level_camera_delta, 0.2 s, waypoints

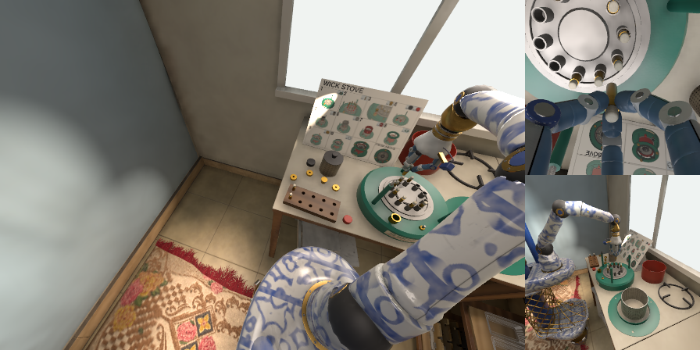R 505 531 413, 0 100 0, -80 0 60, 7, tips 0 -12 146, 10 5 146, -9 5 146. Base. Camera 1519, 0 81 58, 100 0 0

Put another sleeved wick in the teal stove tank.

R547503491499500499493t500510495i487493492m513493492 B500500500
